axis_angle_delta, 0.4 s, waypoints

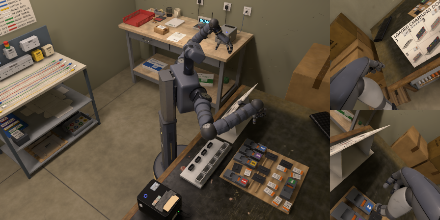R 355 -430 1137, 4 -5 -100, 70 71 0, 25, tips 15 19 124, 16 74 125, 7 43 74, -10 40 66, -21 39 59. L 420 250 1255, 0 0 -100, -65 76 0, 96, tips 15 12 123, 21 -106 124, 4 -106 125, -13 -107 122, -28 -104 102. Base. Camera -485 -1531 2362, 17 73 -66, 97 -26 -4

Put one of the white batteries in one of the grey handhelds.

right position: 2.3 -12.2 -8.9; rotation: -0.48 -0.44 -0.76 4.5; gripper: 2.9; thumb: -0.1 -0.2 0.0; index: -0.1 0.4 0.0; middle: 0.0 0.0 0.0; ring: 0.0 0.0 0.0; little: 0.1 0.0 0.0
left position: 0.0 0.0 0.0
base: 0.0 0.0 0.0
